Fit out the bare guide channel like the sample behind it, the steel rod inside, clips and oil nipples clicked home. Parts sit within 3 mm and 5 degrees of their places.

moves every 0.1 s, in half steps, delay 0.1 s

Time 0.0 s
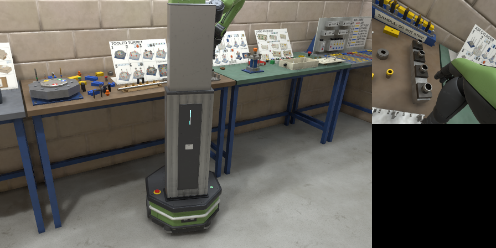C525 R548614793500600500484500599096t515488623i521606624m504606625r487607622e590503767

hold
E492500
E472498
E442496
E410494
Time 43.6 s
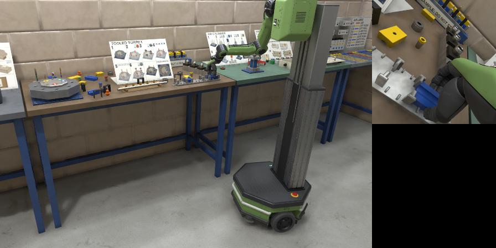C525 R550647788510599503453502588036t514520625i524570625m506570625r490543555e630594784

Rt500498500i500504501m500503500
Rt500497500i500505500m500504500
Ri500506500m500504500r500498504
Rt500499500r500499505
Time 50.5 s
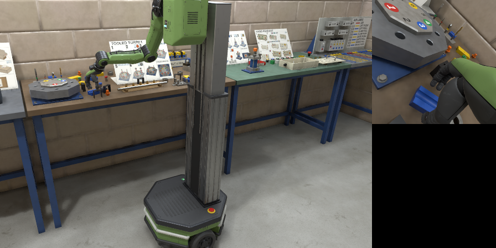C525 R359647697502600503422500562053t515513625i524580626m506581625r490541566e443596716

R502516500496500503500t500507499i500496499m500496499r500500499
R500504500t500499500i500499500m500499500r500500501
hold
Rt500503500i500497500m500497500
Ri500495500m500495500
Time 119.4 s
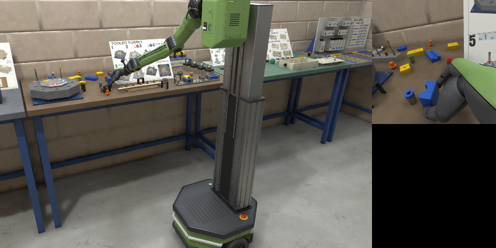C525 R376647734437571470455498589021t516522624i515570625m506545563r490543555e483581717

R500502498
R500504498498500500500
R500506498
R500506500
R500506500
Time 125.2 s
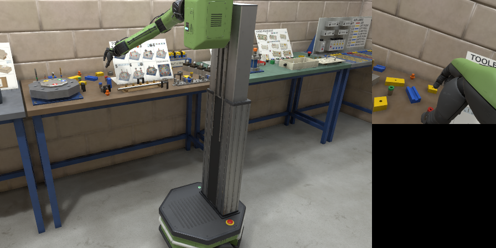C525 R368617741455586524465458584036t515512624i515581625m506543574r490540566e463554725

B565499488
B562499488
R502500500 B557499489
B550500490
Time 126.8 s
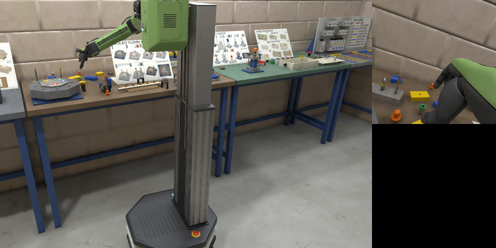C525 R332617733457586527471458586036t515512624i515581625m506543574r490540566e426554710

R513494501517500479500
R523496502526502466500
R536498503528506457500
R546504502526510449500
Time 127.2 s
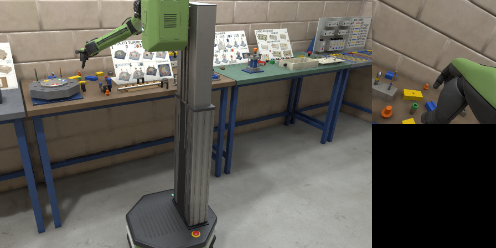C525 R335616734469588537465453581036t515512624i515581625m506543574r490540566e426556709

R552510502520512445500
R557518503513516442500
R559524503506518440500
R562532498498520438500
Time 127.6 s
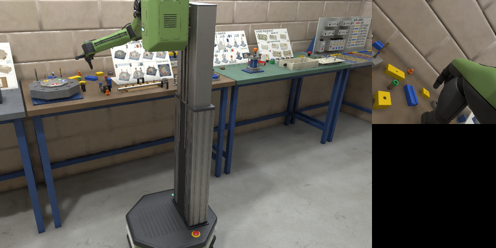C525 R348619735508585551454457578036t515512624i515581625m506543574r490540566e425564705

R563540495492520440500
R563554487485518446500
R559564482483516453500
R543560482483510467500
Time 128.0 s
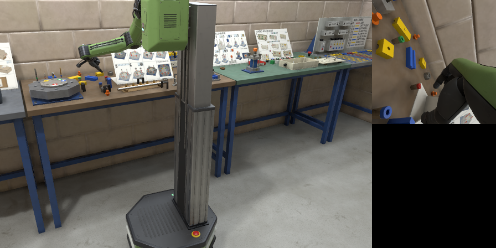C525 R363627733550575543452483586036t515512624i515581625m506543574r490540566e422575697

R525546487489504482500
R512524492
R503508497
R499502498500500500500
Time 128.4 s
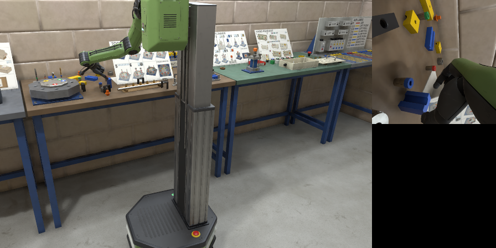C525 R370637730564569534455498589036t515512624i515581625m506543574r490540566e421580692

hold
R500502500500500500500
R505518503498502501500
R510534506497502503500
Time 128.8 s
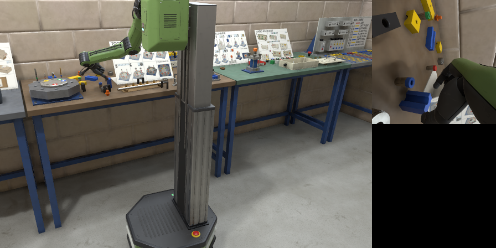C525 R370638730564569534455499589036t515512624i515581625m506543574r490540566e421581692

R512538505497502503500
R512534507
R514528506498500501500
R514522506
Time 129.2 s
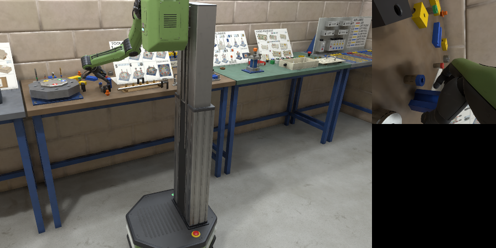C525 R372645731564571531456500590036t515512624i515581625m506543574r490540566e422582690

R510512506
hold
hold
Rt500504500i500496500
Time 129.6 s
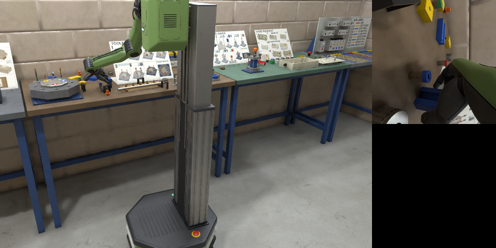C525 R374648733564571531456501590036t515512624i515581625m506543574r490540566e423583690

Rt500505500i500495500
Ri500495500
Rt500504500i500495500
Rt500504500i500495500
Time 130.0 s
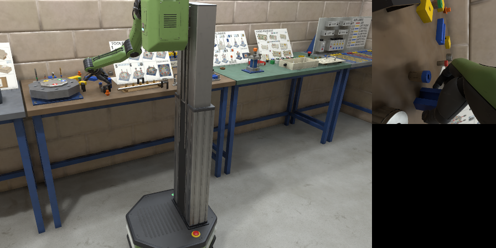C525 R374648733564571531456500590029t516516624i515577626m506543574r490540566e423583690

Rt500504500i500495500
Rt500504500i500495500
Rt499500500i500499500
Rt500509498i501491498m500500499r500500499
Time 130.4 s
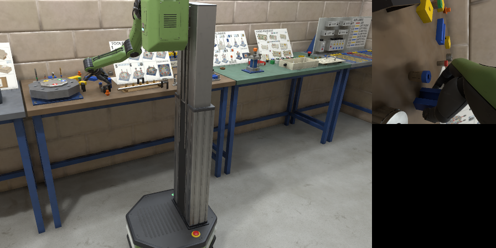C525 R374648733564571531456500590023t516519625i515572626m506543574r490540566e423583690

Rt501518496i502483495m500500497r500500497
R499496498t502523494i503477493m500500497
R499480498504500499500m500500497r500500497
R499464498508500498500t502523494m500500497r500500497
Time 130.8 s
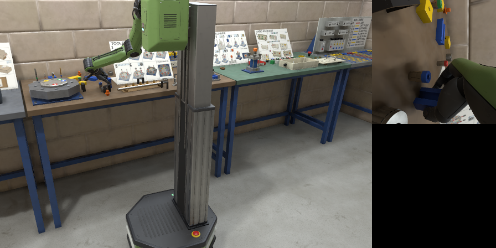C525 R374647732564571531456500590021t516521624i515570625m506543571r490540563e423583690

R499454498507500496500m500500497r500500497
R502450499509502494500m500500497r500500497
R500446500509502494500
R499448498509502495500m500500497r500501497
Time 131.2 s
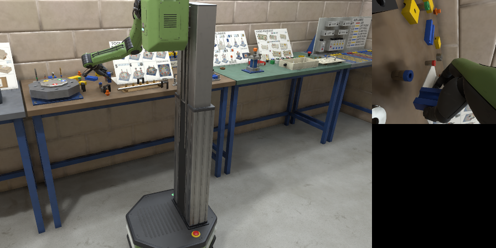C525 R374637732566566535456496590021t516521624i516570625m506543567r490540560e423580693

R499452498507502496500
R502460499507502496500
R500476500m500501498r500501499
R500492500
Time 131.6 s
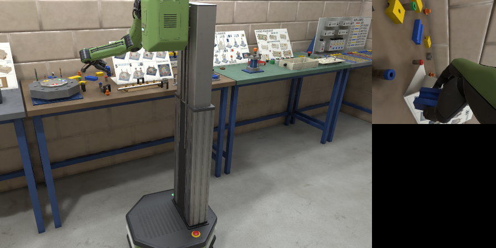C525 R374628732568563538457492590021t516521624i516570625m506543564r490541557e423577696

R502498499499500498500
R502500499m500501499r500501499
hold
R497496497501498502500
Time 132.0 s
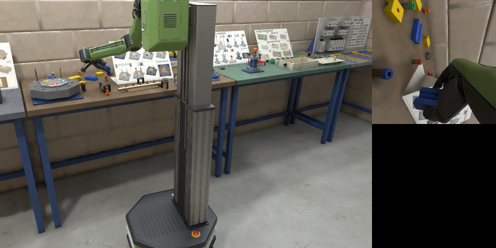C525 R374627732569562538457493590021t516521624i516570625m506545563r490543556e422576696

R485480490502494506500
R469464477504486514500
R451458451501476525500
R440460423496466532500
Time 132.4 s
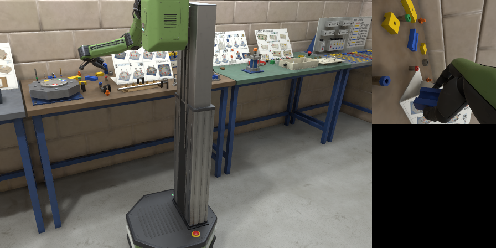C525 R369623729561566544451488586022t516521624i516570625m506545562r490543556e423575698

R439472407489464536500
R448486407485468535500
R465504427484480525500
R483518453485492514500
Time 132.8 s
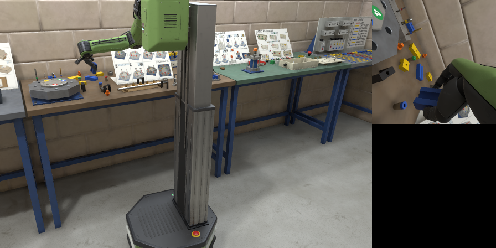C525 R356618711530582549435480574022t516521624i516570625m506545562r490543556e425573699

R491516475491498506500
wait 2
R500500500500500500500
hold
B502500495
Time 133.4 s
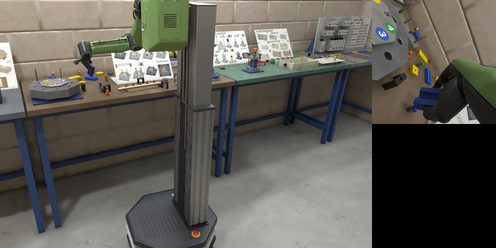C525 R354621706526586545435481573022t516521624i516570625m506545562r490543556e425576698

B505500486
B508500474
R500502500 B511500464
B515499455
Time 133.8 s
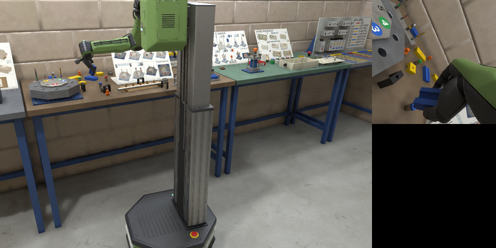C525 R357621710527586544438481576022t516521624i516570625m506545562r490543556e427576699

R503500501 B518499446
B520499439
B522499434
B524498428
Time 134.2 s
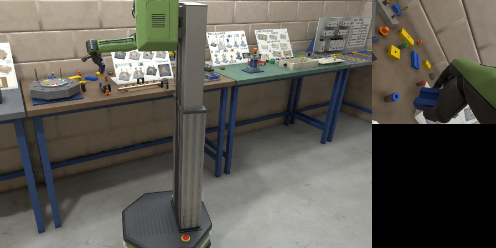C525 R369621726534585539450481584022t516521624i516570625m506545562r490543556e437576704

B525498423
B527498420
B527498419
R500500500 B527498418
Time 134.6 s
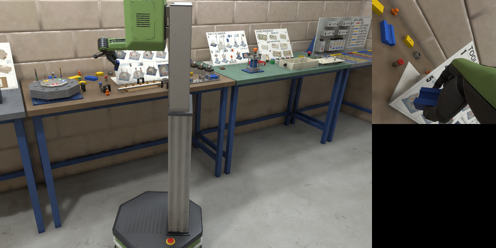C525 R389621745542585531470481594022t516521624i516570625m506545562r490543556e451576709

B526498420
B526498423
B525498427
B523498432
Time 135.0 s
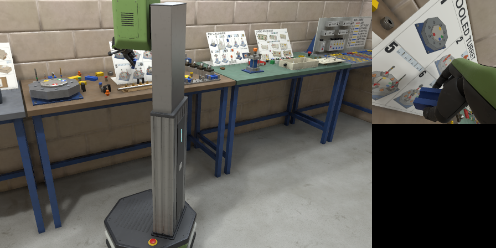C525 R416621760548585520493481598022t516521624i516570625m506545562r490543556e467576710

B520498439
B518499447
B515499456
R498498499 B512499464
